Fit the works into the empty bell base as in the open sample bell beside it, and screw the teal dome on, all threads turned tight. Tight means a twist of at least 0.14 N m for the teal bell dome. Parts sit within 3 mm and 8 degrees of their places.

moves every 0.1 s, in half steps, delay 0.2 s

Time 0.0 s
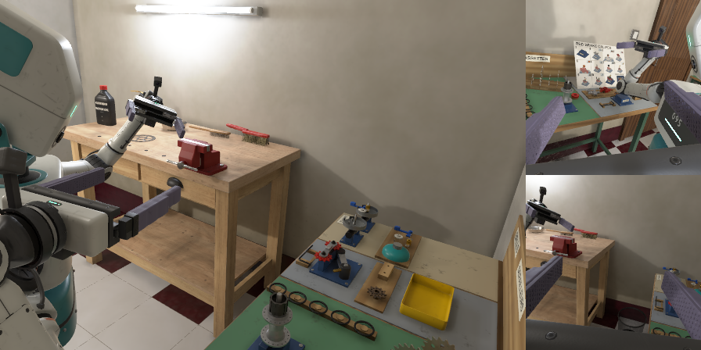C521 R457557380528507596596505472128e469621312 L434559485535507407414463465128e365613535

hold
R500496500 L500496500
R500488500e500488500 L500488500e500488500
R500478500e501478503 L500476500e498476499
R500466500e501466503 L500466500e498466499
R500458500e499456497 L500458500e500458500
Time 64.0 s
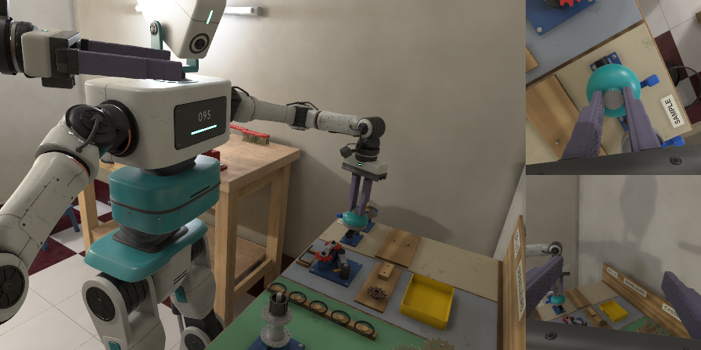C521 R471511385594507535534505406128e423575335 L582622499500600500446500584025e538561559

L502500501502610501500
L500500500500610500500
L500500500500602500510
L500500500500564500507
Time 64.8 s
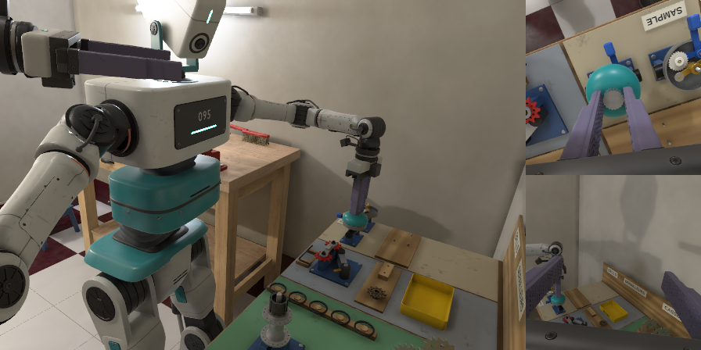C521 R471511385594507535534505406128e423575335 L582622499500600500569500572032e538559559

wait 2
L500500500500454500500
L500500500500408500500
L500500500500390500500
L500500500500390500500
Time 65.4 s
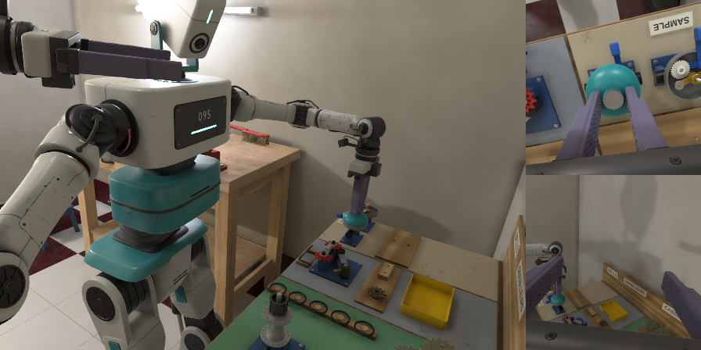C521 R471511385594507535534505406128e423575335 L582621499500600500551500586032e538560559

L500500500501390498500
L500500500501390498500
L500500500500390500500
L500500500500390500500
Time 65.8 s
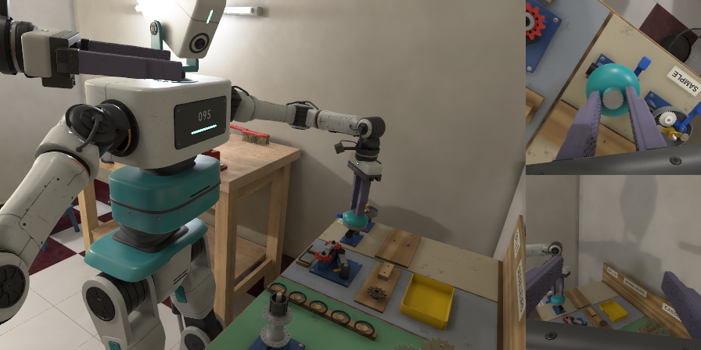C521 R471511385594507535534505406128e423575335 L582621499501600501471500596032e538561559

L500500500498390499500
L500500500498390499500e499498502
L500500500500390500500
L500500500500390500500
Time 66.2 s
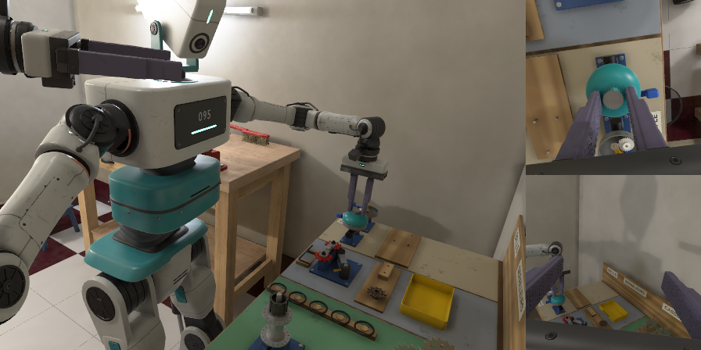C521 R471511385594507535534505406128e423575335 L582621499500600500410500543032e538562559

L500500500500390500500
L500500500500390500500
L500500500500390500500
L500500500501390498500
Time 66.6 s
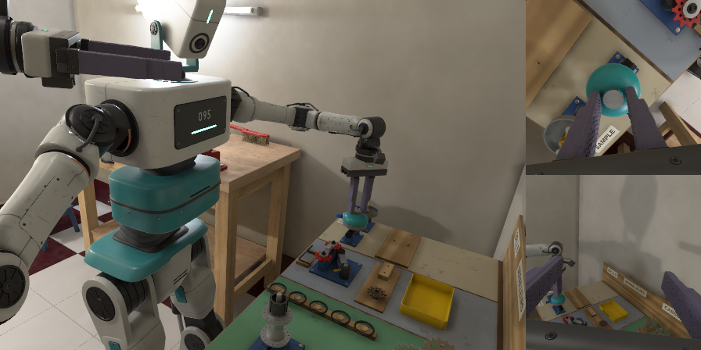C521 R471511385594507535534505406128e423575335 L582621499500600500407500462032e538562559

L500500500501390498500
L500500500498390499500
L500500500500390500500
L500500500500390500500
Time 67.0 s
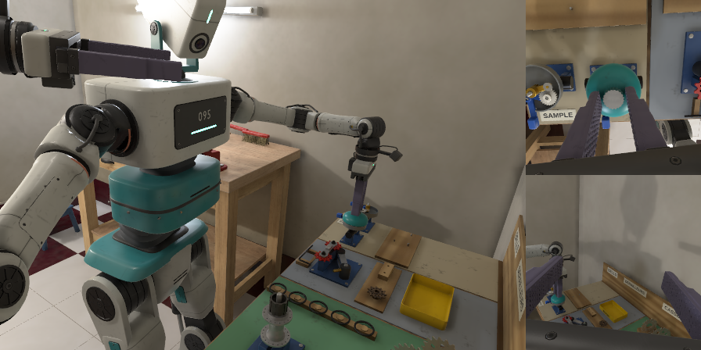C521 R471511385594507535534505406128e423575335 L582621499500600500465500406032e538563558

L500500500500390500500
L500500500500390500500
L500500500500390500500e500500500
L500500500500390500500
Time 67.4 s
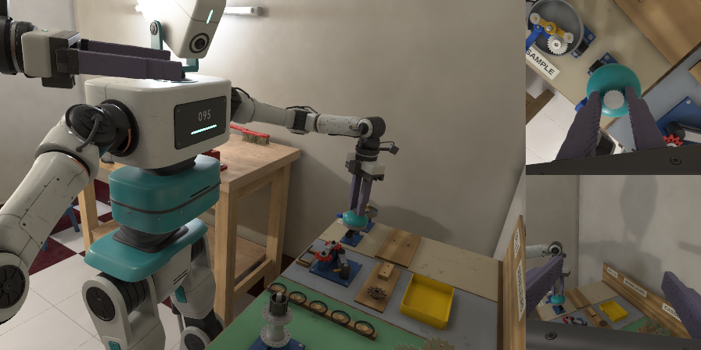C521 R471511385594507535534505406128e423575335 L582621499500600500546500411032e537565558

L500500500501390498500
L500502500500390500500
L500500500500390500500
L500500500500398500468
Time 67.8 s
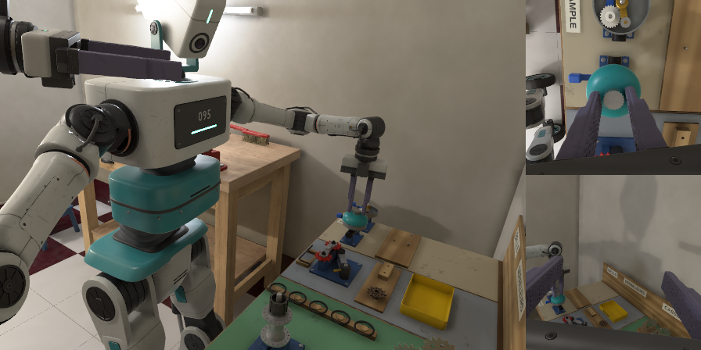C521 R471511385594507535534505406128e423575335 L582622499500600500596500474032e537566558

L500500500500434500500
L500500500500472500500
hold
hold
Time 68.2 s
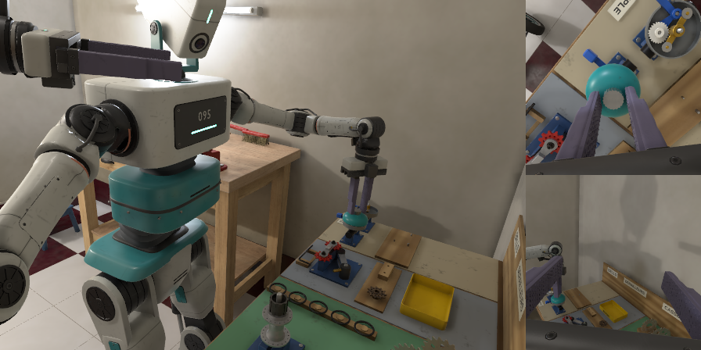C521 R471511385594507535534505406128e423575335 L582621499500600500594500533032e537567558

hold
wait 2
L500500500500546500500
L500500500500592500500
L500500500500610500500
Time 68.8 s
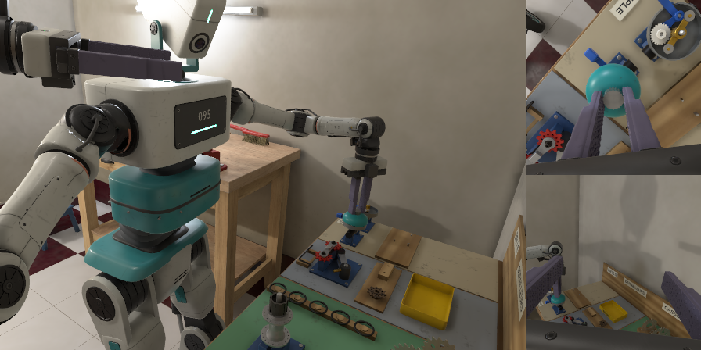C521 R471511385594507535534505406128e423575335 L582622499500600500595500531025e537567557

L500500500500610500500
L500500500502610501500
L500500500502610501500
L500500500500610500500
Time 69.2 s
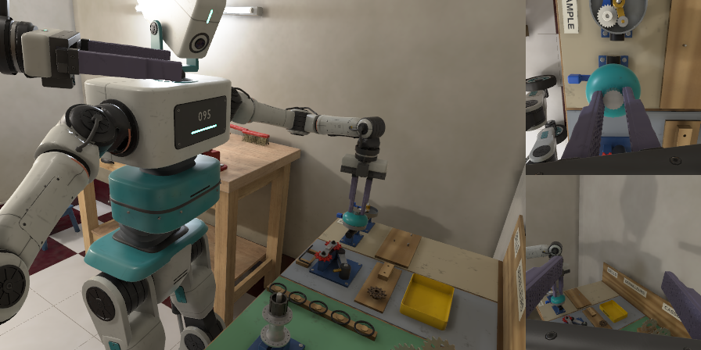C521 R471511385594507535534505406128e423575335 L582622499500600500588500452025e537566558

L500500500500612500500
L500500500500612500500
L500500500502610501500
L499500502502610501500
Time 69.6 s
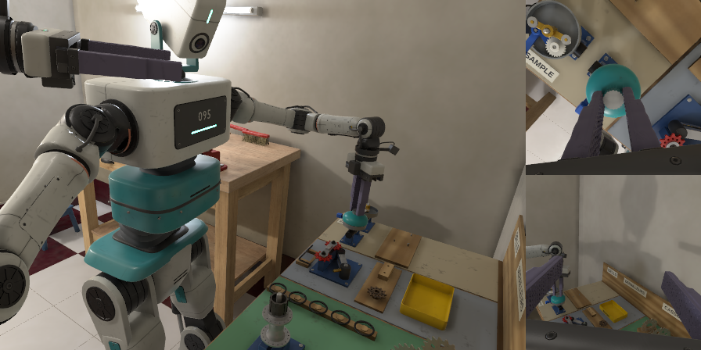C521 R471511385594507535534505406128e423575335 L582622499501600500523500403025e537565558

L499500502500610500500
L499500502500610500500
L500500500502610501500
L500500500502610501500
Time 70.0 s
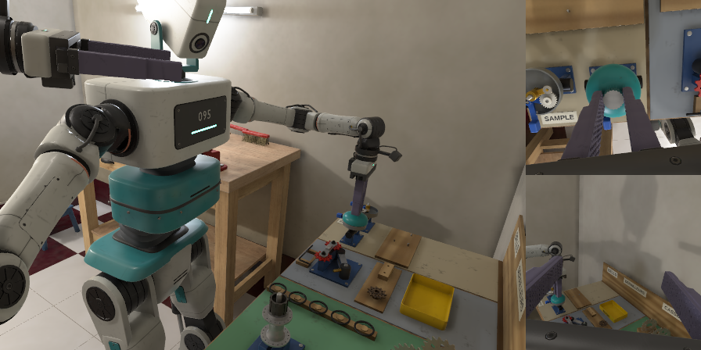C521 R471511385594507535534505406128e423575335 L582622499501600500444500417025e537564559

L499500502502610501500
L499500502500610500500
L499500502500612500500
L499500502502612501500
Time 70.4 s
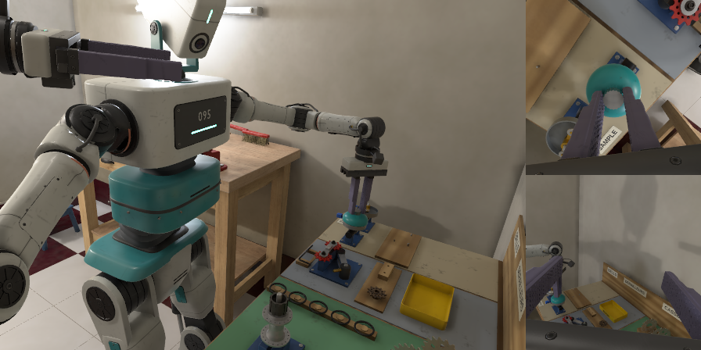C521 R471511385594507535534505406128e423575335 L582622499500600500401500486025e538563559

L499500502502610501500
L500500500502610501500e501488503
L500500500502610501500
L499500502502610501500
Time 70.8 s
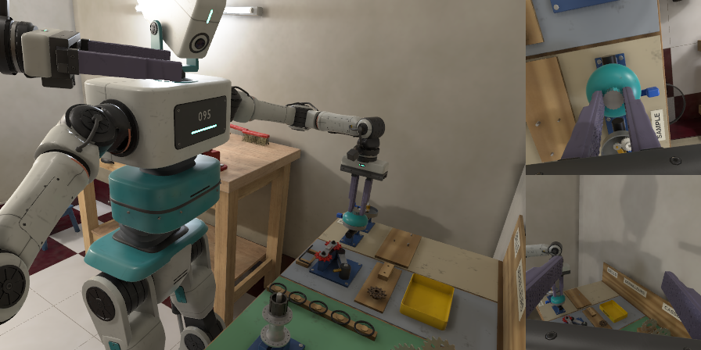C521 R471511385594507535534505406128e423575335 L582622499501600500423500564025e538562559

L499500502502610501500
L499500502502610501500
L500500500502610501500
L500500500502610501500
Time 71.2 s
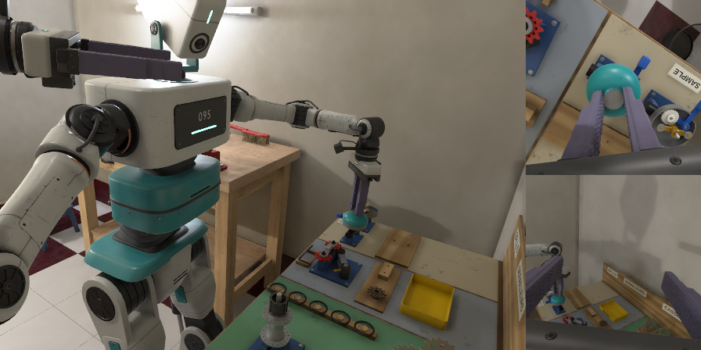C521 R471511385594507535534505406128e423575335 L582622499501600500495500600025e538560559

L500500500502604501510
L500500500502566501507
hold
hold
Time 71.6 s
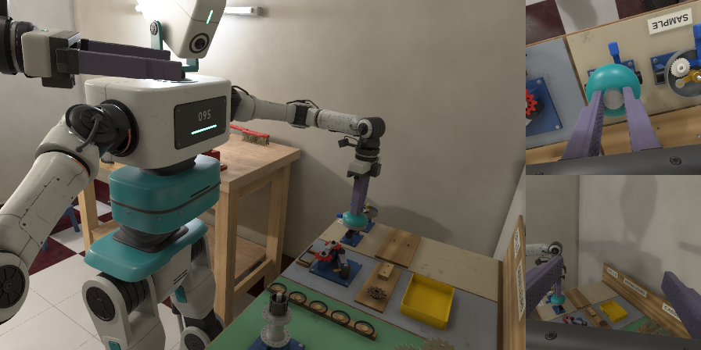C521 R471511385594507535534505406128e423575335 L582622499500600500566500575025e538560559

hold
hold
hold
hold
L500500500500456500500
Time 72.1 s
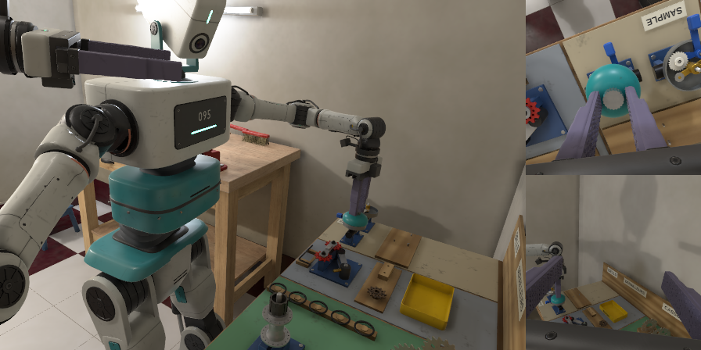C521 R471511385594507535534505406128e423575335 L582622499500600501569500572032e538560559

L500500500498410499500
L500500500500394500500
L499500502500392500500
L500500500500392500500
